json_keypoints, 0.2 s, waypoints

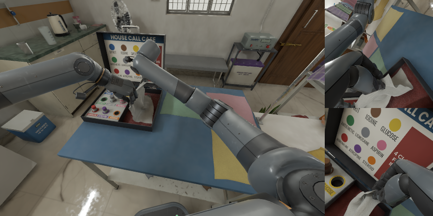R 739 -38 148, 5 13 -99, 99 -16 3, 0, tips 16 37 124, 24 48 124, 6 47 125, -14 43 56. L 546 46 162, 31 -11 -94, 27 96 -3, 0, tips 17 -40 124, 24 -53 125, 6 -50 126, -14 -43 56. Base. Head -11 46. Camera 129 -16 522, 68 -14 -72, -20 -98 0
{"right": {"points": [732.8, -53.6, 267.0, 729.0, -36.1, 148.0, 748.8, -39.2, 148.6], "thumb": [16.0, 36.7, 124.2], "index": [23.5, 47.9, 124.1], "middle": [5.6, 47.2, 125.2], "ring": [-13.6, 42.7, 56.3]}, "left": {"points": [509.3, 59.7, 275.0, 549.0, 55.6, 161.4, 543.6, 36.4, 162.0], "thumb": [17.0, -40.4, 124.5], "index": [24.0, -52.9, 125.0], "middle": [5.6, -50.4, 125.9], "ring": [-13.6, -42.9, 56.2]}, "base": [0.0, 0.0, 0.000], "head": [-0.200, 0.799]}

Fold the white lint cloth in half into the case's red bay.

{"right": {"points": [727.8, -69.0, 277.4, 724.2, -51.5, 158.3, 743.9, -54.8, 158.9], "thumb": [18.4, 56.3, 117.7], "index": [22.8, 40.9, 121.2], "middle": [5.6, 39.6, 120.7], "ring": [-13.5, 42.8, 56.2]}, "left": {"points": [506.7, 51.3, 283.8, 546.5, 47.2, 170.2, 541.0, 28.0, 170.8], "thumb": [18.8, -59.5, 116.6], "index": [22.9, -43.9, 121.7], "middle": [5.6, -40.2, 120.3], "ring": [-13.4, -42.1, 56.9]}}
